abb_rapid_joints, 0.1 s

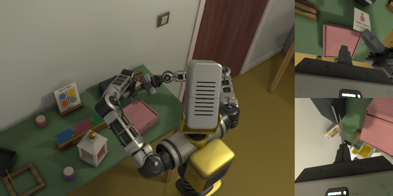R joints 78 46 -94 94 -63 19 87, 552 -55 157, 42 79 -45, -71 -3 -71, 0. L joints 114 8 -123 77 -53 61 61, 495 -6 171, 2 -16 -99, 11 -98 16, 0. Torso joints 454. Base. Camera -432 717 1592, 48 -43 -76, -60 -80 7
T_ROB_R: MoveAbsJ [78.5,45.6,-93.9,94.0,-63.0,19.4,87.4], vmax, fine, tool0;
T_ROB_R: g_MoveTo 0.0;
T_ROB_L: MoveAbsJ [113.9,7.9,-122.9,77.3,-53.4,61.3,60.7], vmax, fine, tool0;
T_ROB_L: g_MoveTo 0.0;
Set_torso [453.8];
Set_base [0.0,0.0,0.0];

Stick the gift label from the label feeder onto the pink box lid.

T_ROB_R: MoveAbsJ [78.8,52.0,-98.6,106.0,-69.0,12.1,88.6], vmax, fine, tool0;
T_ROB_R: g_MoveTo 0.9;
